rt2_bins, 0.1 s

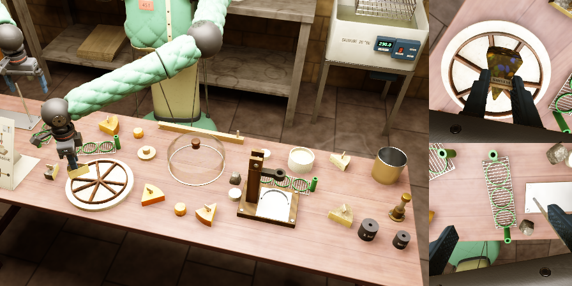R 608 -415 224, 0 0 -100, 0 -100 0, 110. L 881 -181 138, 0 0 -100, -96 -28 0, 26. Base. Camera 1754 325 1093, -72 -4 -69, -6 100 1

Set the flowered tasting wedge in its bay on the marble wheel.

0 128 128 128 128 128 128 0 128 128 123 128 128 128 201 128 128 128
